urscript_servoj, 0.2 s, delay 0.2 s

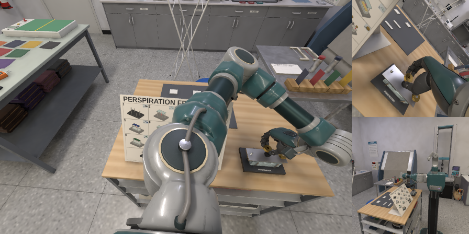R joints 98 113 100 107 119 105 33, -291 -387 109, -1 -1 -100, 28 -96 0, 21, tips 15 30 124, 24 66 125, 6 65 125, -10 43 56, -22 42 51. Torso joints 722. Base. Head -86 50. Camera 56 -82 639, 5 -64 -77, -100 -7 0
servoj([1.7179, 1.9662, 1.7503, 1.8611, 2.0797, 1.8321, 0.5693])
rq_move(200)
set_thumb([0.015, 0.030, 0.124])
set_index([0.024, 0.066, 0.125])
set_middle([0.006, 0.065, 0.125])
set_ring([-0.010, 0.043, 0.056])
set_little([-0.022, 0.042, 0.051])
set_torso([0.722])
set_base([0.000, 0.000, 0.0000])
set_head([-1.4980, 0.8739])

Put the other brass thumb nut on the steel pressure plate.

servoj([1.7187, 1.9775, 1.7501, 1.8463, 2.0777, 1.8316, 0.5742])
rq_move(240)
set_thumb([0.018, 0.055, 0.115])
set_index([0.021, 0.051, 0.120])
set_middle([0.006, 0.053, 0.120])
set_ring([-0.011, 0.043, 0.056])
set_little([-0.021, 0.041, 0.052])
set_base([0.039, -0.002, 0.0041])
set_head([-1.4956, 0.8740])
